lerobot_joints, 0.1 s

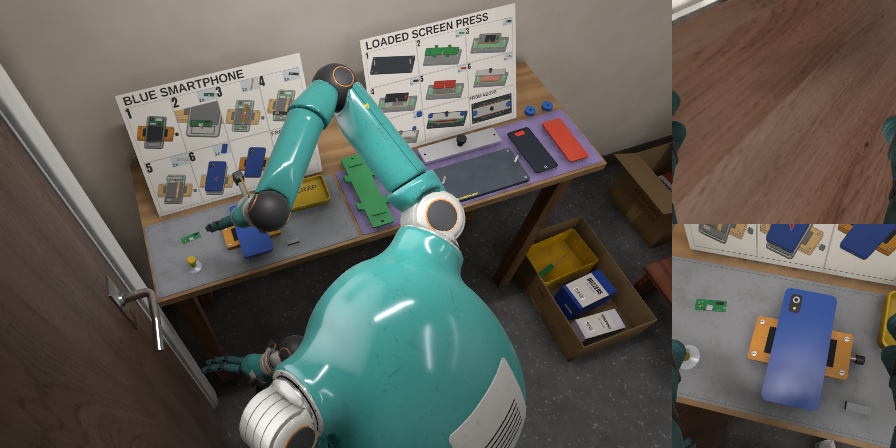R joints 145 45 -77 127 -96 107 35, 446 -38 944, 61 -18 -77, -28 -96 1, 126, tips 0 -75 146, 12 74 147, -12 74 147. L joints 7 2 -35 132 -59 -96 35, 314 204 593, 47 53 -71, -80 -8 -59, 126, tips 0 75 145, 12 -74 147, -12 -74 147. Torso joints 303. Base. Camera -115 340 1903, 34 -42 -84, -77 -63 1
{"right_j1.pos": 144.6, "right_j2.pos": 45.5, "right_j3.pos": -77.2, "right_j4.pos": 126.9, "right_j5.pos": -96.0, "right_j6.pos": 106.5, "right_j7.pos": 35.3, "right_grip.pos": 100, "right_thumb_x.pos": 0.0, "right_thumb_y.pos": -74.9, "right_thumb_z.pos": 145.6, "right_index_x.pos": 11.5, "right_index_y.pos": 73.6, "right_index_z.pos": 146.7, "right_middle_x.pos": -11.5, "right_middle_y.pos": 73.7, "right_middle_z.pos": 146.7, "left_j1.pos": 7.2, "left_j2.pos": 1.7, "left_j3.pos": -35.4, "left_j4.pos": 131.7, "left_j5.pos": -59.0, "left_j6.pos": -95.7, "left_j7.pos": 34.9, "left_grip.pos": 100, "left_thumb_x.pos": 0.0, "left_thumb_y.pos": 75.1, "left_thumb_z.pos": 145.5, "left_index_x.pos": 11.5, "left_index_y.pos": -74.1, "left_index_z.pos": 146.5, "left_middle_x.pos": -11.5, "left_middle_y.pos": -74.1, "left_middle_z.pos": 146.5, "t1.pos": 303.5, "forward.pos": 0.0, "left.pos": 0.0, "turn_left.pos": 0.0}

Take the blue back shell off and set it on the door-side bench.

{"right_j1.pos": 145.1, "right_j2.pos": 45.7, "right_j3.pos": -77.2, "right_j4.pos": 127.0, "right_j5.pos": -94.2, "right_j6.pos": 105.7, "right_j7.pos": 36.0, "right_grip.pos": 100, "right_thumb_x.pos": 0.0, "right_thumb_y.pos": -73.9, "right_thumb_z.pos": 145.6, "right_index_x.pos": 11.5, "right_index_y.pos": 72.7, "right_index_z.pos": 146.7, "right_middle_x.pos": -11.5, "right_middle_y.pos": 72.7, "right_middle_z.pos": 146.7, "left_j1.pos": 7.2, "left_j2.pos": 1.7, "left_j3.pos": -35.4, "left_j4.pos": 131.5, "left_j5.pos": -58.9, "left_j6.pos": -95.6, "left_j7.pos": 35.1, "left_grip.pos": 100, "left_thumb_x.pos": 0.0, "left_thumb_y.pos": 75.1, "left_thumb_z.pos": 145.5, "left_index_x.pos": 11.5, "left_index_y.pos": -74.1, "left_index_z.pos": 146.5, "left_middle_x.pos": -11.5, "left_middle_y.pos": -74.1, "left_middle_z.pos": 146.5, "t1.pos": 304.6, "forward.pos": 0.2, "left.pos": 0.1, "turn_left.pos": 0.0}
